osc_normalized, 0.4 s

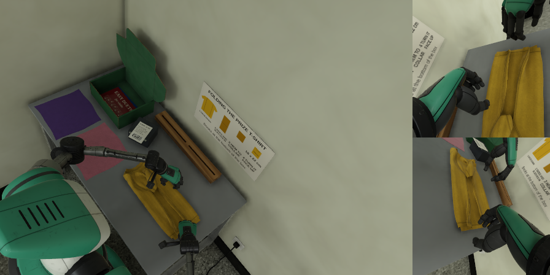R 428 -148 79, 6 -5 -100, 62 79 0, 36, tips 15 21 124, 21 72 125, 4 72 125, -13 73 122, -28 74 109. L 517 66 112, 2 8 -100, -66 75 5, 35, tips 15 -22 124, 21 -72 125, 4 -72 125, -13 -72 122, -27 -74 109. Base. Camera 7 -356 1534, 48 30 -82, 74 -64 19

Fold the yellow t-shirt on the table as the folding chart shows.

[0.002, 0.038, -0.030, 0.020, -0.068, 0.279, 0.25, 0.000, 0.000, 0.000, 0.000, 0.000, 0.000, 0.000, 0.000, 0.000, 0.000, 0.000, 0.000, 0.000, 0.000, 0.000, 0.073, -0.445, -0.064, 0.026, -0.037, -0.324, 0.28, 0.000, 0.000, 0.000, 0.000, 0.000, 0.000, 0.000, 0.000, 0.000, 0.000, 0.000, 0.000, 0.000, 0.000, 0.000, 0.000, 0.000, 0.000]
